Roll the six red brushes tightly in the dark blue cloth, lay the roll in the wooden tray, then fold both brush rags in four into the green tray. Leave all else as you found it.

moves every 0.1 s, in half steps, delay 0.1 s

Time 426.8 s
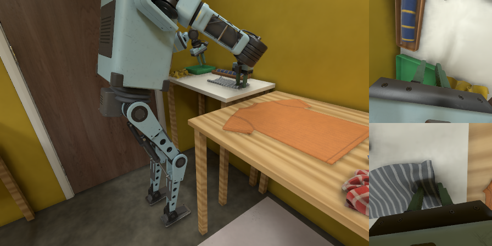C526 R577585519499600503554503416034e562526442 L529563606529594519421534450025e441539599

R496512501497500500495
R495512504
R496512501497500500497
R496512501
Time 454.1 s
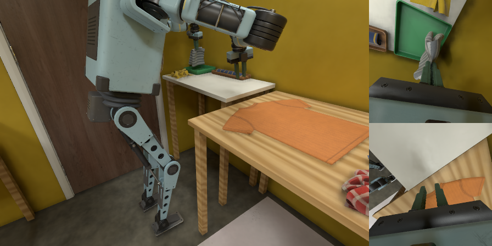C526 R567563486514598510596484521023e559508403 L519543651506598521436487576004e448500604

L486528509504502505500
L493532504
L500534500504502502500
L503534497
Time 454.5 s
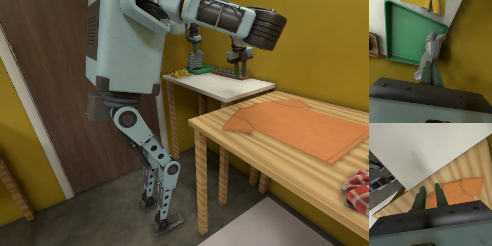C526 R567563486514598510596484521023e559508403 L517549652504597523437484576004e447502604

L507532489503500503500
L510528484501502504500
L513526478501502504500
L513524478503502503500
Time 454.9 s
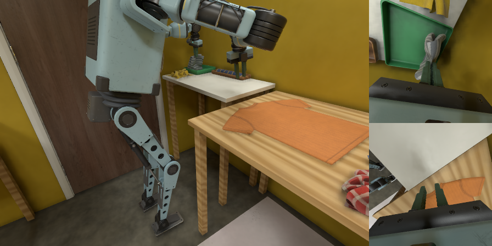C526 R567563486514598510596484521023e559508403 L519556650502597525438482577004e449505603

L513524478503502503500
L513524478501502504500
L515524480501502504500
L515524480501504504500
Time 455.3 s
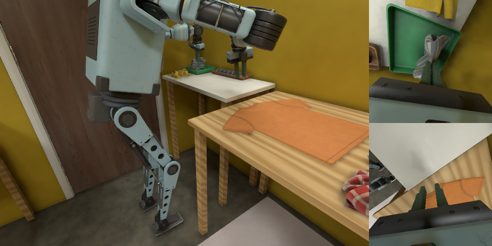C526 R567563486514598510596484521023e559508403 L522561645499597526440479577004e451507600

L513524478501504504500
L513524478501502504500
L513524478501502504500
L513524478502502506500
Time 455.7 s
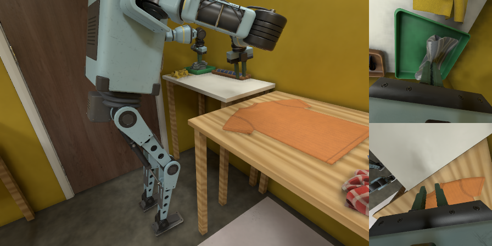C526 R567563486514598510596484521023e559508403 L525566640497596527442476578004e455509597

L513524478502504506500
L515522480502504506500
L515524480501502504500
L516524479501502504500
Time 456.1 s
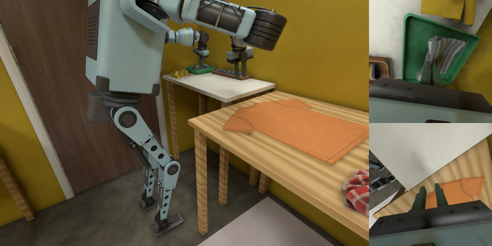C526 R567563486514598510596484521023e559508404 L529572635493596528446473579004e461511592

L513524478502504506500
L513522478502504506500
L510518484501502504500
L508512488
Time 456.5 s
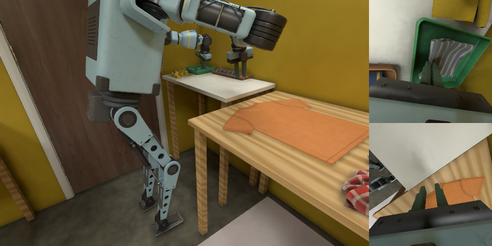C526 R567563486514598510596484521023e559508404 L531577631490595529448470580004e465512589

L505506493
L502502499501500502500
hold
hold
